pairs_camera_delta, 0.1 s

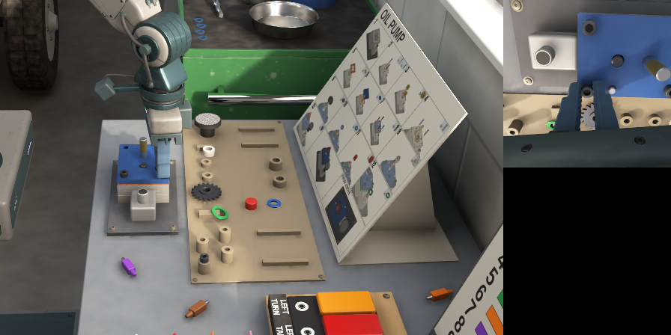R -146 -1 1297, -6 84 54, -22 -54 82, 12. Base. Camera 766, 5 -84 -53

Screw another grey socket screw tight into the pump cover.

rotation rx=+0.0 ry=+1.0 rz=+0.8 grip=-12 | base forward=+0 left=+0 turn_left=+0.0
